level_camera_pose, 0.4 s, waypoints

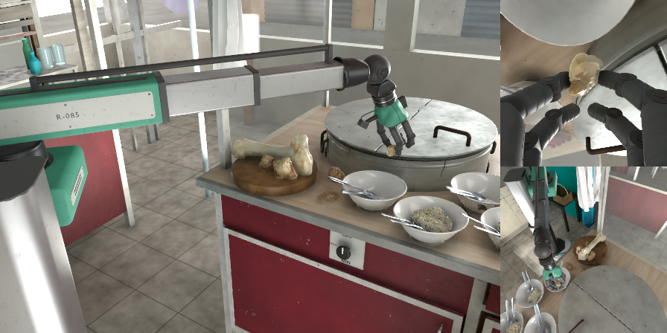R 394 542 1198, 37 92 12, -30 -1 95, 22, tips 18 -17 147, 18 20 147, -18 12 146, -18 -12 146. Camera 707, -2 44 90, 100 4 0
R599635550537592512470499595022t500500500i500500500m500500500r500500500

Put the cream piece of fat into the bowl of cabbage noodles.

R606636525537593508481500598006t500503499i500495499m500501500
